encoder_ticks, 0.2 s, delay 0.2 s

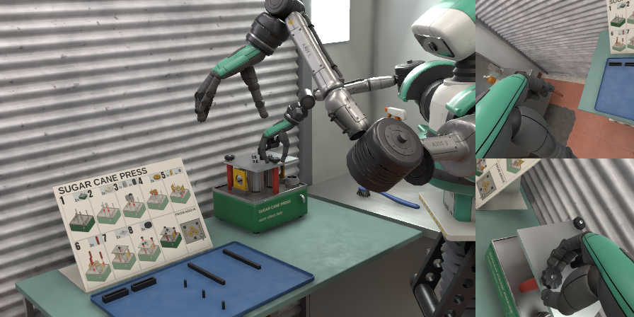R joints 58 96 -69 98 83 -43 14, 441 -530 229, 0 0 -100, 99 -13 0, 33, tips 13 22 124, 24 71 125, 6 70 125, -9 40 62, -22 39 55. L joints 88 41 -44 95 62 -109 38, 504 208 526, 0 0 -100, -100 0 0, 96, tips 15 12 123, 21 -106 124, 4 -106 125, -13 -107 122, -28 -104 102. Torso joints 447. Base. Camera 403 1315 739, 8 -96 -26, -100 -8 -4
2711,3144,1266,3166,2993,1558,2209,33,13,22,124,24,71,125,6,70,125,-9,40,62,-22,39,55,3053,2509,1553,3132,2752,806,2481,96,15,12,123,21,-106,124,4,-106,125,-13,-107,122,-28,-104,102,447,0,0,2048

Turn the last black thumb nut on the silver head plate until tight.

2735,3058,1279,2951,3398,1403,1464,34,14,22,124,23,71,125,6,70,125,-10,41,65,-22,39,58,3053,2509,1552,3131,2751,806,2480,96,15,12,123,21,-106,124,4,-106,125,-13,-107,122,-28,-104,102,447,0,0,2048
